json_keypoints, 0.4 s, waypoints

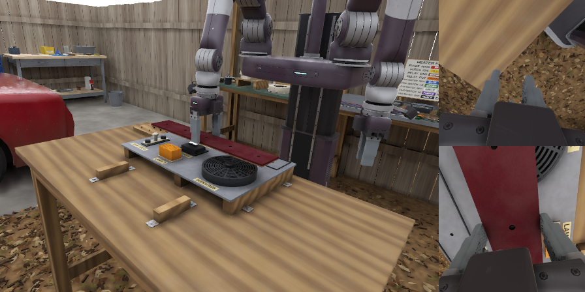R 454 -63 135, 0 0 -100, 100 0 0, 79. L 248 346 132, 0 0 -100, -85 -53 0, 35. Base. Camera 1048 529 413, -70 -63 -35, -68 73 5
{"right": {"points": [454.3, -63.1, 254.9, 404.4, -63.2, 135.0, 503.7, -63.3, 134.8]}, "left": {"points": [248.4, 345.3, 251.7, 225.3, 331.2, 131.6, 271.7, 359.9, 131.7]}, "base": [0.0, 0.0, 0.000]}

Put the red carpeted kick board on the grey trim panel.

{"right": {"points": [341.4, -100.8, 223.4, 296.4, -101.1, 103.5, 385.7, -101.2, 103.3]}, "left": {"points": [246.3, 345.4, 252.1, 223.5, 331.3, 132.0, 269.9, 359.9, 132.2]}, "base": [-0.1, 0.0, 0.000]}
